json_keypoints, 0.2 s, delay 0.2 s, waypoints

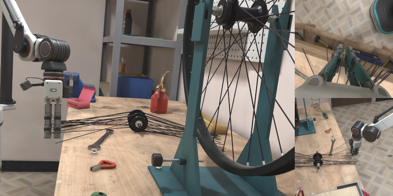R 567 -25 -4, 13 -8 -99, -73 67 -15, 13. Camera 1303 -673 275, -52 84 -15, 84 54 10
{"arm": {"points": [551.1, -15.3, 114.5, 579.1, -36.3, -1.4, 555.1, -14.2, -6.5]}}

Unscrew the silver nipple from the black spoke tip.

{"arm": {"points": [609.6, -63.4, 103.8, 583.2, -35.9, -11.2, 558.7, -19.0, 3.2]}}
